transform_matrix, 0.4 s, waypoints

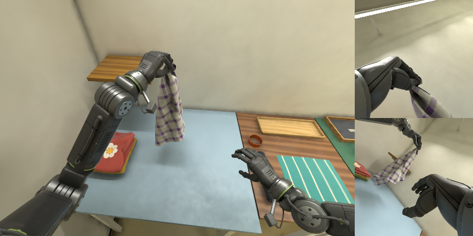R 408 -172 222, 57 42 -71, 57 42 71, 50, tips 13 8 105, 18 70 106, 3 71 106, -10 71 102, -23 72 91. L 579 67 468, 76 -47 -45, -38 24 -89, 0, tips 11 -37 103, 18 -33 102, 5 -45 107, -8 -36 47, -18 -35 42. Base. Camera 134 6 707, 69 6 -72, 9 -100 0
right matrix: -0.593 0.570 0.569 0.408 0.805 0.419 0.420 -0.172 0.001 0.707 -0.707 0.222; gripper: 0.050; thumb: 0.013 0.008 0.105; index: 0.018 0.070 0.106; middle: 0.003 0.071 0.106; ring: -0.010 0.071 0.102; little: -0.023 0.072 0.091
left matrix: -0.528 -0.381 0.759 0.579 -0.849 0.241 -0.470 0.067 -0.003 -0.893 -0.451 0.468; gripper: 0.000; thumb: 0.011 -0.037 0.103; index: 0.018 -0.033 0.102; middle: 0.005 -0.045 0.107; ring: -0.008 -0.036 0.047; little: -0.018 -0.035 0.042
base: 0.000 0.000 0.000

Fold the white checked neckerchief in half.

right matrix: -0.594 0.574 0.564 0.408 0.805 0.423 0.417 -0.172 0.001 0.702 -0.713 0.222; index: 0.018 0.071 0.106; little: -0.023 0.073 0.091
left matrix: -0.515 -0.370 0.773 0.576 -0.857 0.223 -0.464 0.078 -0.001 -0.902 -0.432 0.476; thumb: 0.018 -0.072 0.079; index: 0.012 -0.021 0.094; middle: 0.002 -0.021 0.091; ring: -0.008 -0.035 0.047; little: -0.018 -0.034 0.043
base: 0.001 0.000 0.000
